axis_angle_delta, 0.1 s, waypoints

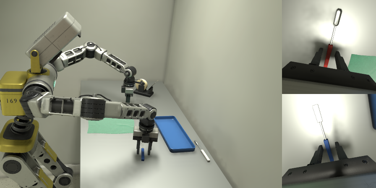R 527 -259 12, 0 0 -100, 98 -20 0, 40. L 521 243 12, 0 0 -100, -9 -100 0, 40. Base. Camera 248 -1324 795, 20 89 -41, 98 -18 9

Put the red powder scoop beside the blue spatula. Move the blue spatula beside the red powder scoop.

right position: 0.0 0.0 -0.3; rotation: 0.47 -0.88 0.06 0.2; gripper: 4.1
left position: 0.0 0.0 -0.2; rotation: 0.20 -0.90 0.39 0.1; gripper: 4.0
base: 0.0 -0.1 0.0
